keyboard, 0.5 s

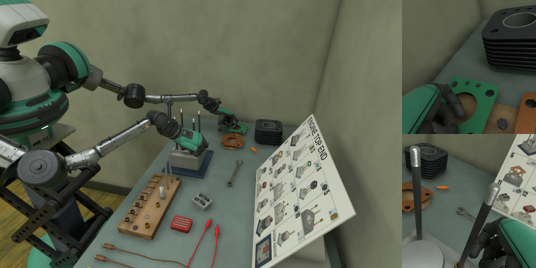R -32 492 737, 3 93 37, 100 0 -9, 11, tips 18 28 107, 17 65 108, 6 43 74, -10 40 66, -22 39 60. L 136 572 1037, 17 94 -29, -87 1 -50, 29, tips 16 -17 107, 16 -77 108, 6 -43 75, -10 -40 66, -21 -39 59. Base. Camera 582, -1 49 87, 100 1 0

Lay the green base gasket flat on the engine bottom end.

L> x10 thumb 1 -6 -1 index 1 10 0
